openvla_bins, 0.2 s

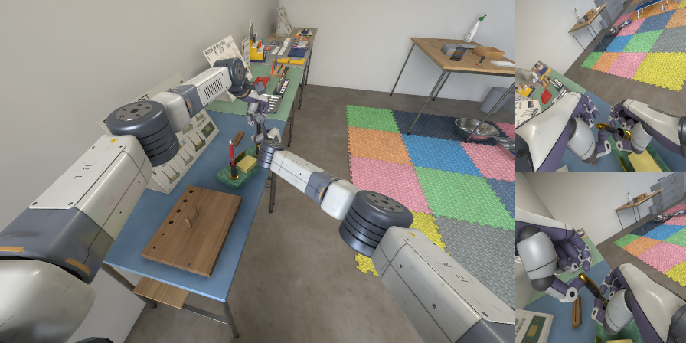R 3 -141 808, -57 -17 80, 77 -44 46, 2, tips 18 35 108, 18 57 108, 6 46 63, -10 43 55, -22 42 50. L 5 -180 769, 2 74 67, -67 50 -54, 11, tips 18 -29 106, 17 -66 108, 7 -43 74, -10 -41 65, -22 -39 59. Head 12 44. Camera 1352, 0 -72 -69

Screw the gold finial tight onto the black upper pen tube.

128 128 128 128 128 128 0 128 128 128 128 128 128 128 128 128 128 128 128 128 128 128 127 127 128 128 128 128 30 128 128 128 128 128 128 128 128 128 128 129 129 128 128 128 128 128
